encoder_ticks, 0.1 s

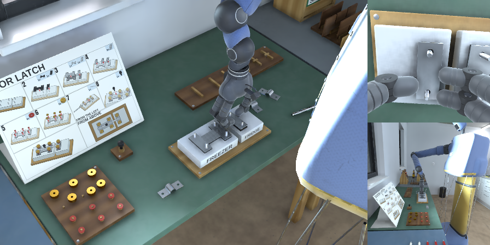R joints 77 48 -118 126 -63 -29 94, 465 -240 57, 0 0 -100, 34 94 0, 22, tips 0 -24 159, 15 21 160, -15 21 161. Torso joints 878. Base. Camera 48 766 1111, 36 -61 -71, -86 -52 1
2922,2592,703,3485,1333,1714,3115,22,0,-24,159,15,21,160,-15,21,161,878,0,0,2048

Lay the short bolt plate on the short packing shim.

2919,2592,703,3483,1336,1713,3110,7,0,-16,154,15,15,158,-15,14,157,878,0,0,2048
